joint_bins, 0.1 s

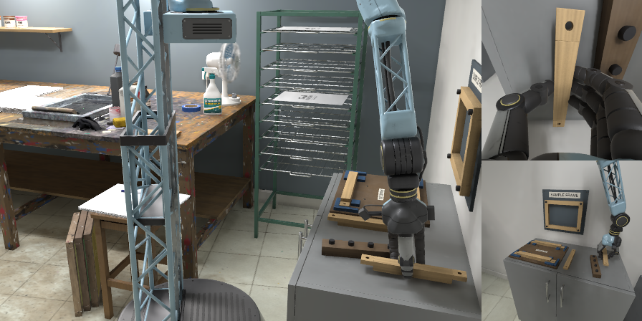R joints 33 85 -23 78 -106 -28 8, 571 -522 35, 16 -1 -99, 35 94 5, 25, tips 0 -24 176, 30 25 178, 0 24 178, -30 24 178. Torso joints 863. Camera 125 -1502 641, 4 94 -33, 100 -5 0

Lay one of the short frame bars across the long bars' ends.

126 120 128 137 128 129 127 17 128 128 128 128 128 128 128 128 128 128 128 128 128
